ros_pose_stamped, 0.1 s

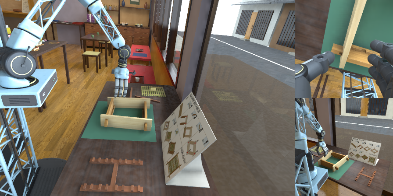R 567 207 138, -12 4 -99, 7 -100 -4, 67, tips 0 -30 176, 30 59 178, 0 60 178, -30 67 177. Camera 479 -937 663, 23 86 -45, 97 -21 9
pose: {position: {x: 0.5671, y: 0.2072, z: 0.1384}, orientation: {x: -0.998, y: -0.034, z: 0.058, w: 0.020}}
gripper: {position: 0.0667}
thumb: {thumb_x: 0.0000, thumb_y: -0.0304, thumb_z: 0.1760}
index: {index_x: 0.0303, index_y: 0.0591, index_z: 0.1779}
middle: {middle_x: 0.0000, middle_y: 0.0597, middle_z: 0.1781}
ring: {ring_x: -0.0303, ring_y: 0.0667, ring_z: 0.1772}

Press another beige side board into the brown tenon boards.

pose: {position: {x: 0.5777, y: 0.2036, z: 0.1373}, orientation: {x: -0.999, y: -0.015, z: 0.049, w: 0.020}}
gripper: {position: 0.0753}
thumb: {thumb_x: 0.0000, thumb_y: -0.0519, thumb_z: 0.1760}
index: {index_x: 0.0303, index_y: 0.0496, index_z: 0.1779}
middle: {middle_x: 0.0000, middle_y: 0.0497, middle_z: 0.1781}
ring: {ring_x: -0.0303, ring_y: 0.0497, ring_z: 0.1782}
